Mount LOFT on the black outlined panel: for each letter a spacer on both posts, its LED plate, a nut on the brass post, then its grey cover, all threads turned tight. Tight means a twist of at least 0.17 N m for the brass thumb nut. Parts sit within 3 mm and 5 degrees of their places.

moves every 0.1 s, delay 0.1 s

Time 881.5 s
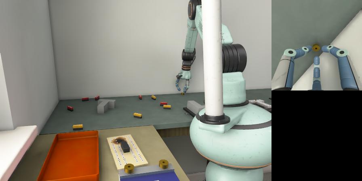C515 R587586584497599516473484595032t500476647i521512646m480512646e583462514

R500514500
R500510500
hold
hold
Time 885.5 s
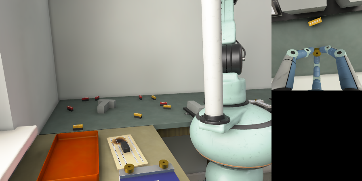C515 R645576543500600501406500533019t500483645i516508645m485508645e611448497

R544500476500478499500
R545500475499477499500
R545501475499477499500
R544502475500478499500
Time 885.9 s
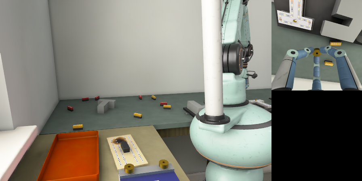C515 R664576532500600500400500500018t500483645i516509645m485508645e622449493

R537503479500482499500
R530504483500485499500
R520505489500490499500
R511505494500494500500
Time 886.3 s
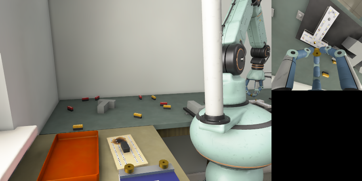C515 R679578523500600500403500475018t500483645i515509645m485508645e630451490

hold
R501501500
R500500500499500499500
hold
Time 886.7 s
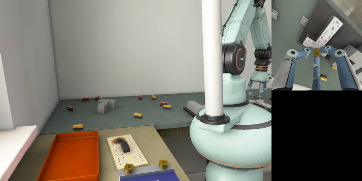C515 R681579522500600500404500472018t500483645i515509645m485508645e631452490

hold
R499501501
R499503501
R499505501
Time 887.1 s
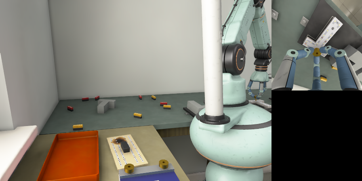C515 R681580522500600499404500472018t500483645i515509645m485508645e631452490

R500505501
R500505500
R500505500
R500504500
